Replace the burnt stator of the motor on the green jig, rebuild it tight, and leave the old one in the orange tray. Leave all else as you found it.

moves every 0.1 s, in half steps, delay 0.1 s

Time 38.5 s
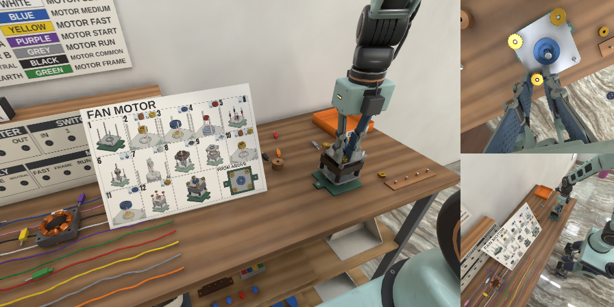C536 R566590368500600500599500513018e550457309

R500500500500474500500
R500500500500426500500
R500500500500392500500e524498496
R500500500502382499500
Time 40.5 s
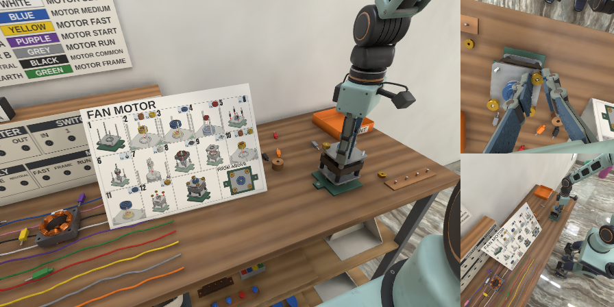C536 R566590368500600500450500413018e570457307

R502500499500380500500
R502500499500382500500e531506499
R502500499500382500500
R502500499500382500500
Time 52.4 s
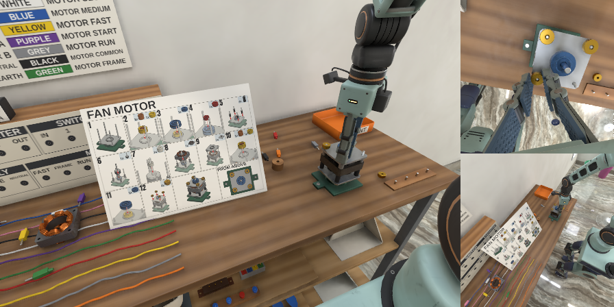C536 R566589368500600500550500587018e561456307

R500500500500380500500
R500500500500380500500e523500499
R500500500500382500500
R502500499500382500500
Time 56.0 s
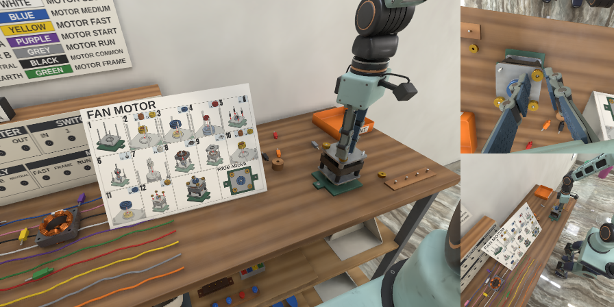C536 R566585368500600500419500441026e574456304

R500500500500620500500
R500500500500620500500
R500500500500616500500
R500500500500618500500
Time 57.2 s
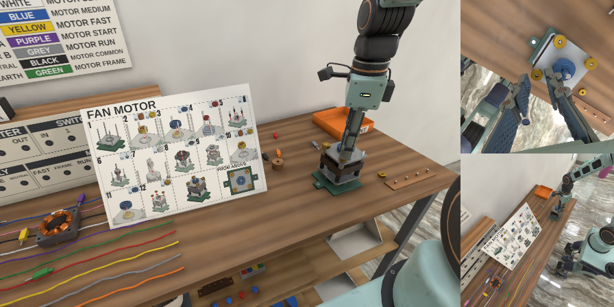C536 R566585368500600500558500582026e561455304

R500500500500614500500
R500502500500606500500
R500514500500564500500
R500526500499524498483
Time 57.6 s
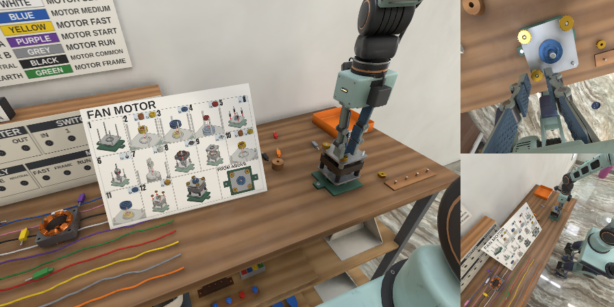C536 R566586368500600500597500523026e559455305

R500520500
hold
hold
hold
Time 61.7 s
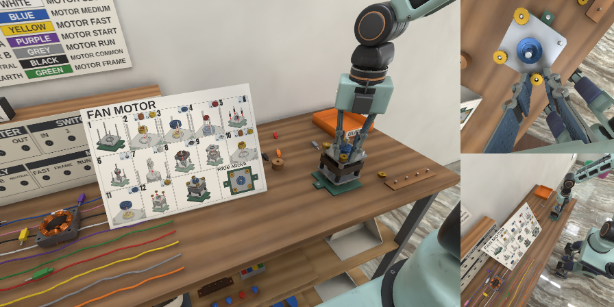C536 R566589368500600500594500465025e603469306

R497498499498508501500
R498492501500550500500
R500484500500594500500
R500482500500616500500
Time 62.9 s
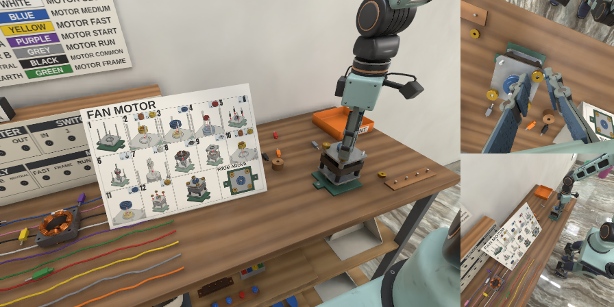C536 R566585368500600500435500424025e579457303

R500500500500618500500
R500500500500618500500
R498500501500618500500
R500500500500618500500
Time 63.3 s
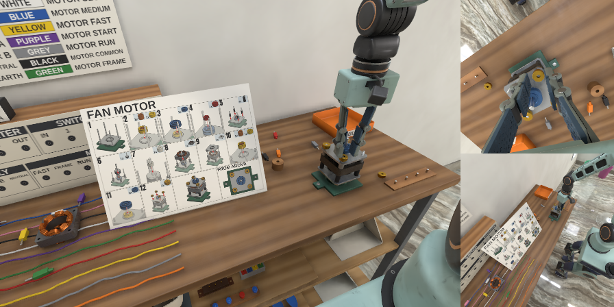C536 R566585368500600500400500505025e573456303

R500500500500618500500
R500500500500620500500
R500500500500618500500e488498501
R500500500501620502500
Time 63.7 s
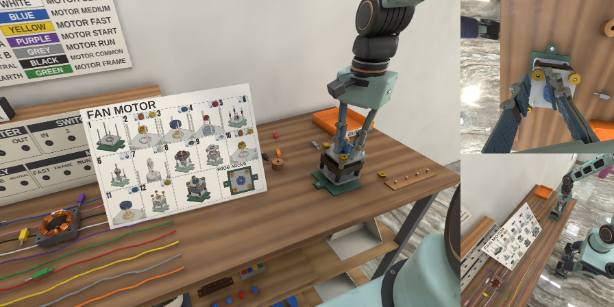C536 R566585368500600500441500581025e568455304

R502500499500620500500
R499500498500618500500
R500500500500620500500
R500500500500622500500
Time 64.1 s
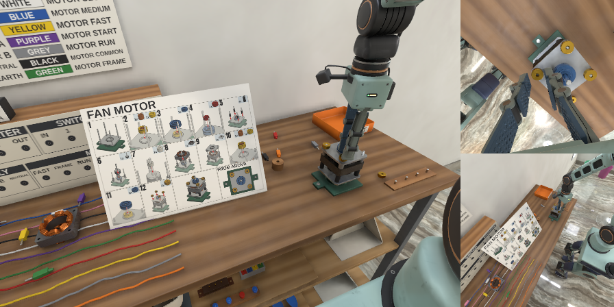C536 R566585368500600500526500597025e565455304

R500500500500620500500
R500500500500614500500e492500498
R500502500500606500500
R500514500500566500500
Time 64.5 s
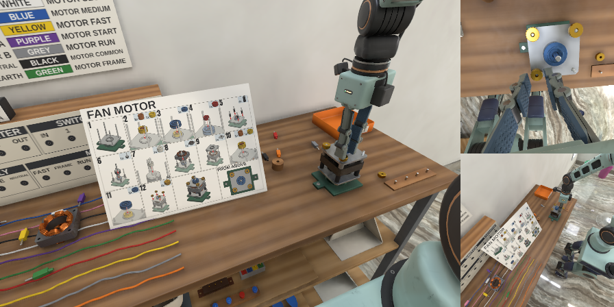C536 R566585368500600500591500540025e562455304

R498524501500522500483
R500520500
hold
hold
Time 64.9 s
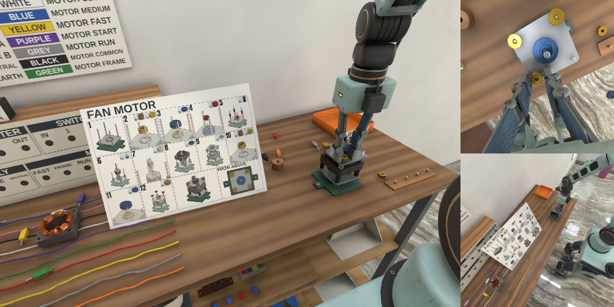C536 R566589368500600500599500512020e561456307

hold
hold
hold
hold
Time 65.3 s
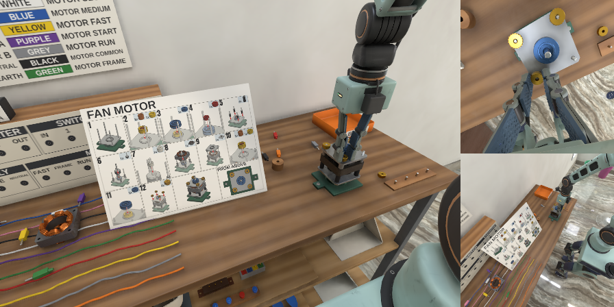C536 R566589368500600500599500512019e561456307

R503500501500450500500
R503500501500400500500
R502500499502384499500
R502500499502380499500e521500498
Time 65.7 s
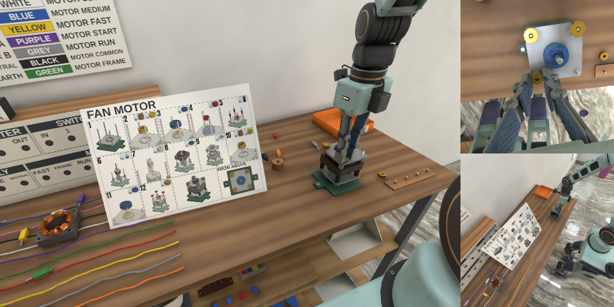C536 R566589368500600500582500557019e562456307

R502500499499382498500
R502500499499382498500
R502500499500382500500
R502500499500382500500e525504498
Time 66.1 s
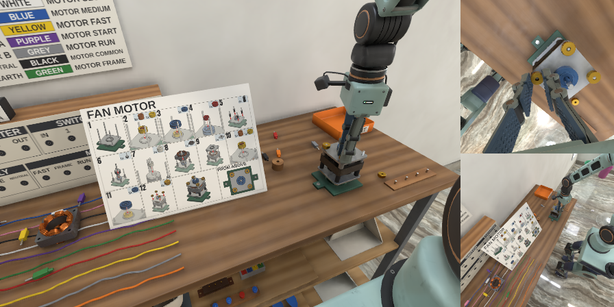C536 R566589368500600500507500600019e566456306

R502500499500382500500
R502500499500382500500
R502500499500380500500
R501500497500382500500e528504498
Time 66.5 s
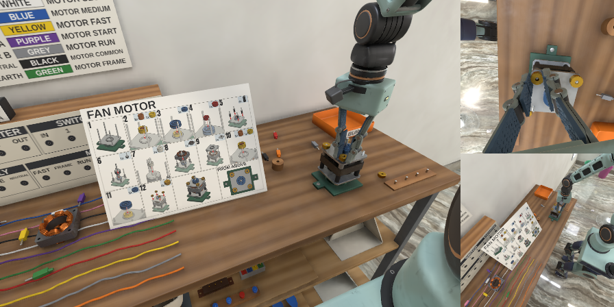C536 R566589368500600500426500567019e571457306

R501500497500382500500
R502500496500382500500
R502498499499380498500e532508498
R502494499499388498500
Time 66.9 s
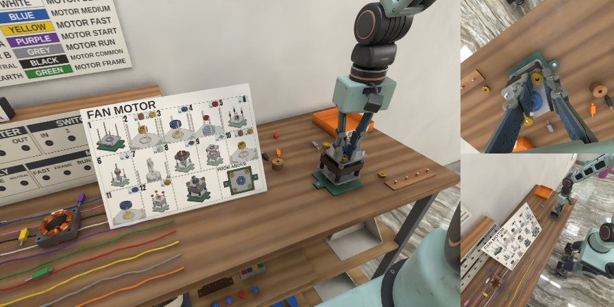C536 R566589368500600501404500473019e579458305

R503494498499432498500
R502498499500476500500
hold
hold
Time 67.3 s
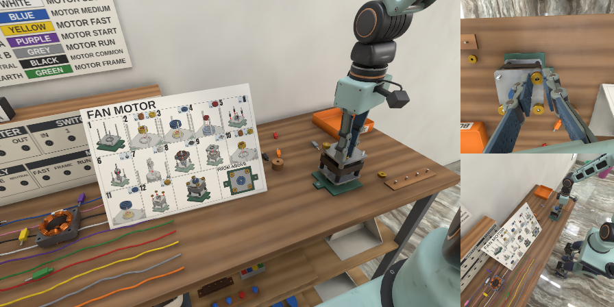C536 R566588368500600501417500444019e581459305

R501478497
R504456499499504498500
R518444509500506500500
R534448523498510501500
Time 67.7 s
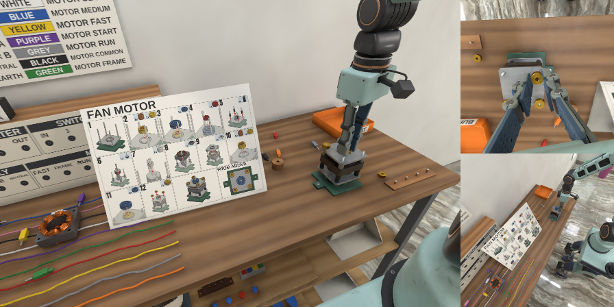C536 R567582368501600501416501446019e579457302

R563472540498510501500
R584502554500510500500e554528531
R594534557500510500500
R587556555502510499500
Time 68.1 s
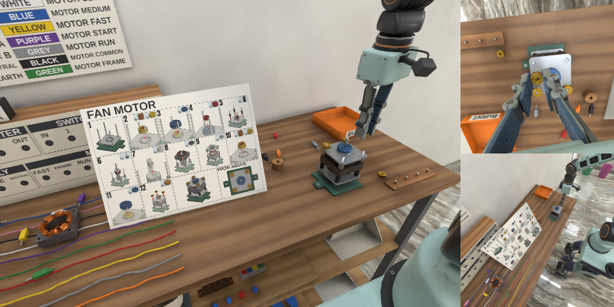C536 R581578377499600500412499452019e585459303

R573576547502510499500
R562588538501510497500
R546592529503510498500
R531586520503510498500
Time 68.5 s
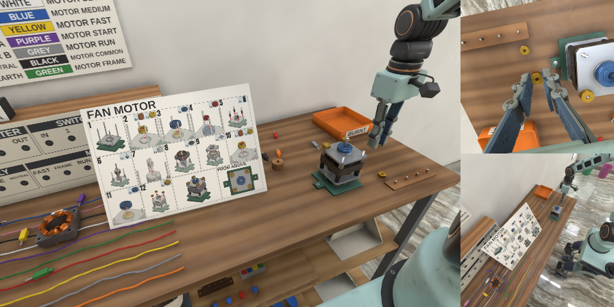C536 R597595387499600499409499459019e597471316

R515574512502510499500e520540537
R506562506502508499500e515532529
R501548502502506499500e506522520
R500534500e503516515
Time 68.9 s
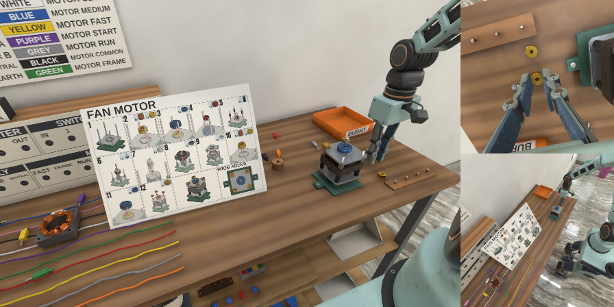C536 R600610389500600500407500464019e602480324

R500526500e503514512
R498522501500500500515
R499514498
hold
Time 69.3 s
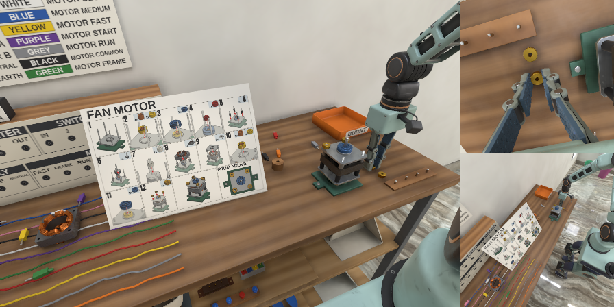C536 R600616389500600500406500465021e603484327

hold
hold
hold
R500476500500512500500
R498450501500528500496
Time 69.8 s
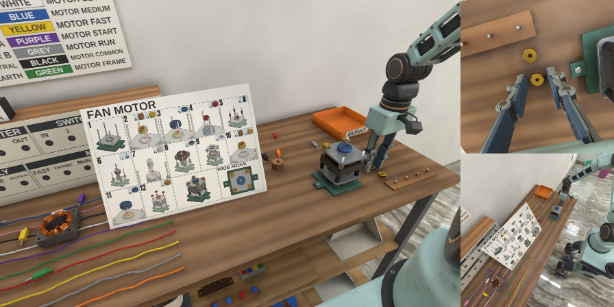C536 R600616389500600500406500465034e603484327

R492424498500564500500
R482412498500600500500
R469408497500616500500e434442470
R458414495500616500500e434448470
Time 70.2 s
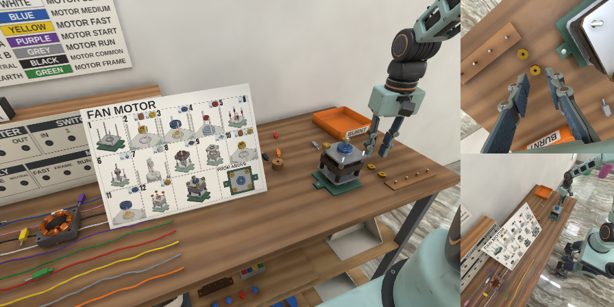C536 R598601389500600500401500512030e594474322

R448420491498618501500e431452472
R438424491498620501500e429456470
R428434490500618500500e432464471
R422444487500620500500
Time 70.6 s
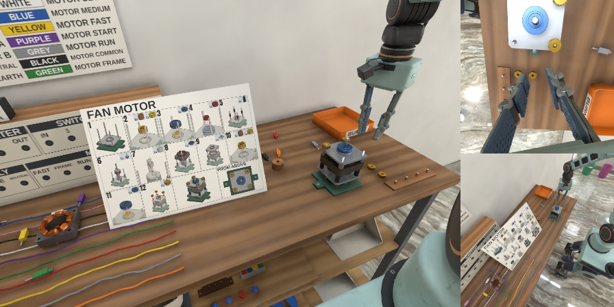C536 R587583387500600500446500584030e579463315

R413462486498620501500
R412480487499620503500
R425516488499616503500
R441544491500614500500
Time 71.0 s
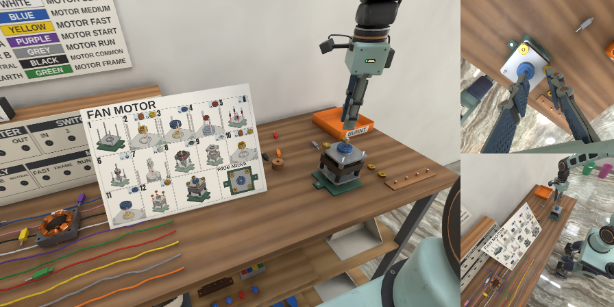C536 R569574384500600500533500594030e566457310

R466560496500598500500
R486558500500572500500e494516531
R497546499500540500500
R500532500501514502500
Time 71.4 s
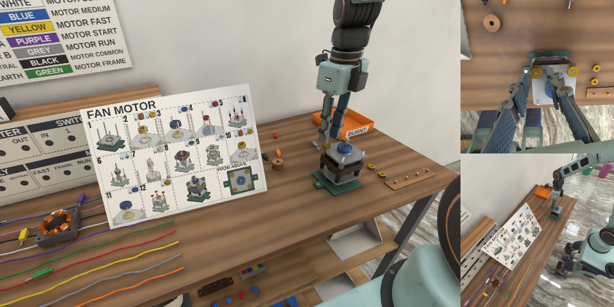C536 R560585383501600500587499549030e560460315

R500516500
hold
hold
hold
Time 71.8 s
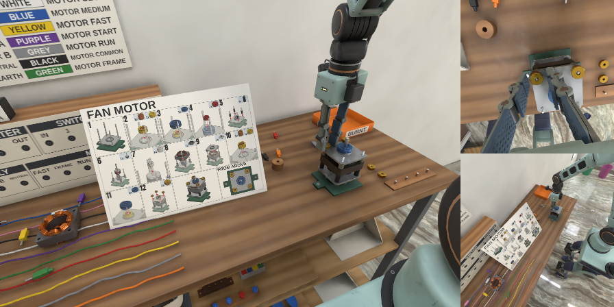C536 R560590383500600500590500543030e561461317

R500500500500500500479
hold
hold
hold
hold
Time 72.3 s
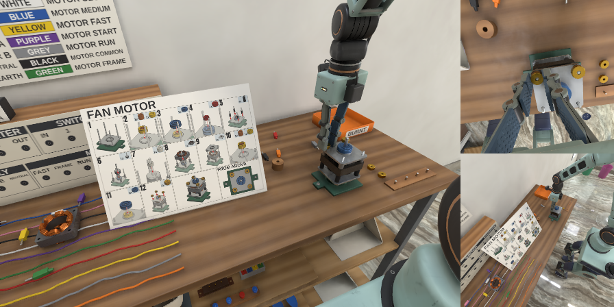C536 R560590383500600500590500543019e561461317

hold
R500500500500472500500
R500500500500424500500
R500500500501392497500
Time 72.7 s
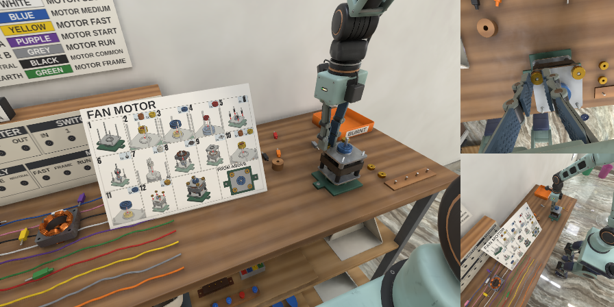C536 R560590383500600500586500550018e561461317

R500500500501382497500
R500500500500380500500e533504499
R500500500500382500500
R500500500500384500500
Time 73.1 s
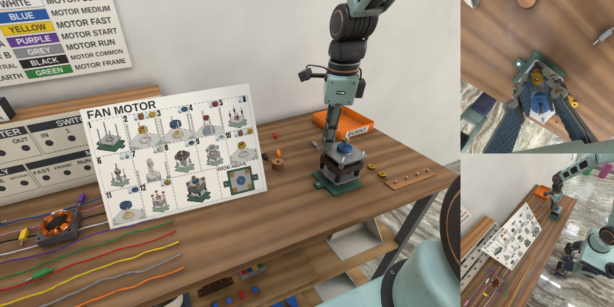C536 R560590383501600500518499598018e567461317

R500500500500382500500
R500500500500380500500e537508502
R502500499499382498500
R501502497497380499500
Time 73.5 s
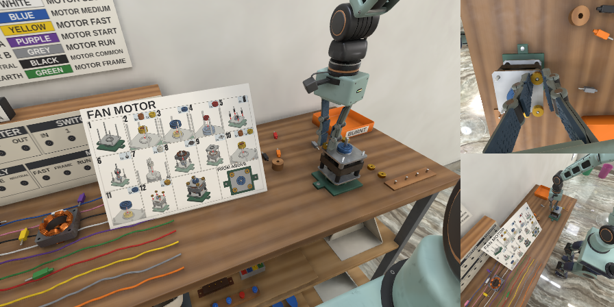C536 R560590383500600501435500576018e573463317

R501502497497380499500
R501502497499380498500e541514504
R501502497499382498500
R501502497497382499500
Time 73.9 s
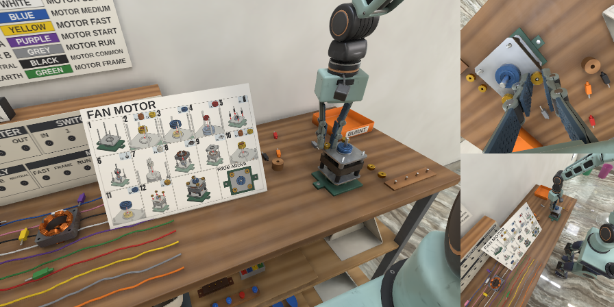C536 R560590383500600501400500496018e581465317

R501502497497380499500
R501502497499382498500e545524503
R502502499500380500500
R503502498500384500500
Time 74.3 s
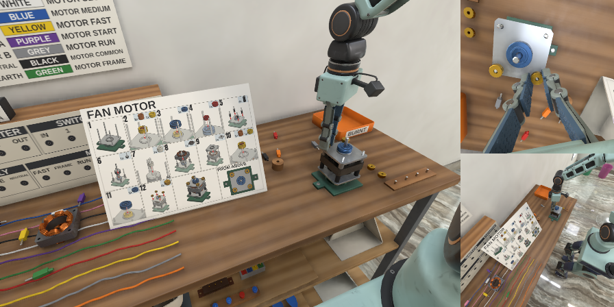C536 R560590383500600501440501420018e590469318

R502502499499390498500
R502502499499418498514e535524505
R502502499500460500507
hold
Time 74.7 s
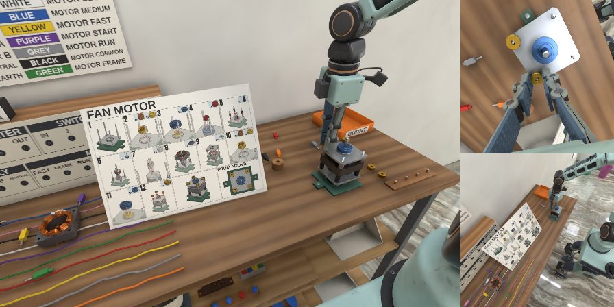C536 R560590383501600501513500401019e598474319

hold
R497496499500528500500
R500490500500576500500
R500484500500606500500
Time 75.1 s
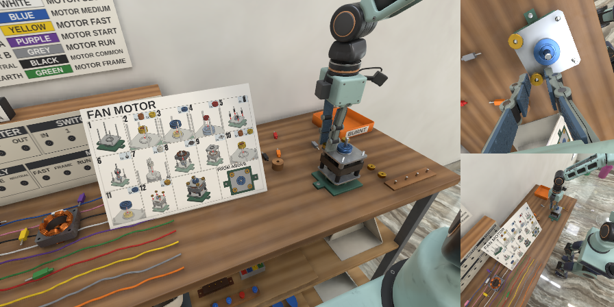C536 R560590383500600501509501400026e598474318

R500482500500618500500e456468488
R500486500500618500500
R500490500498620501500
R498494501501618502500
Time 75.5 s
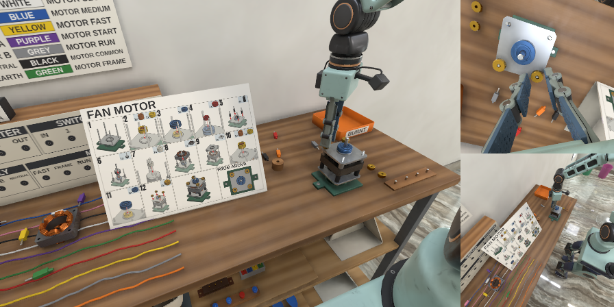C536 R560586383501600500431501428026e588467316

R501498502500620500500
R502500499500618500500e467488498
R500500500500616500500
R500498500500618500500
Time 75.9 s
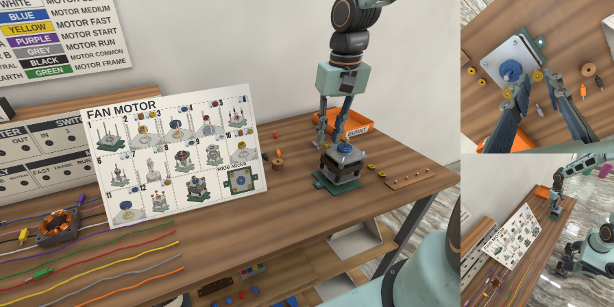C536 R560586383500600500400500509026e580463315

R498498501500620500500
R500500500502618499500e472494497
R500500500502616499500
R500500500500620500500
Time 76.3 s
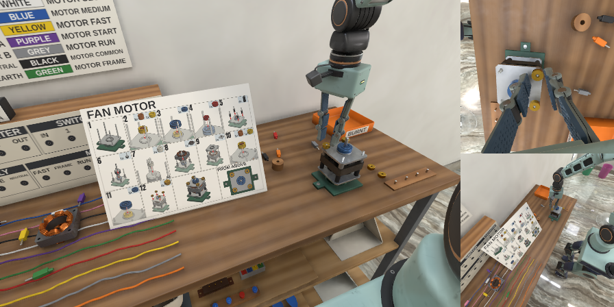C536 R560586383500600500444500583026e572461315

R500502500501620502500
R501508502501618502500
R500514500500618500500e480502509
R500518500500610500500e482504512
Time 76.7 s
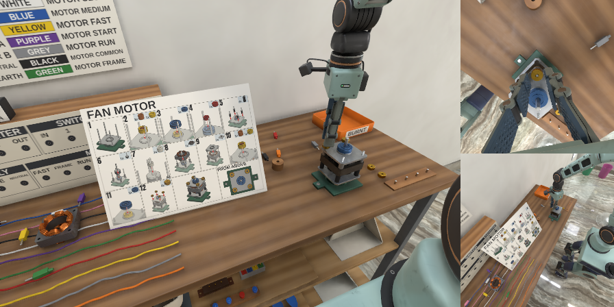C536 R560586383500600501531500595026e566460315

R500516500500598500500e482502509
R500510500500568500483
R500506500500532500500
hold
